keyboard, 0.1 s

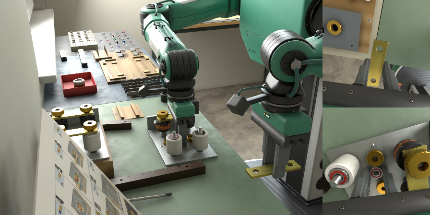R 38 483 838, 0 100 0, -18 0 98, 25. L 194 380 555, 0 100 0, -27 0 96, 25. Base. Camera 504, -1 42 91, 100 3 0

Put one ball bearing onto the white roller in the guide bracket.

R> r2 x25 L> x8
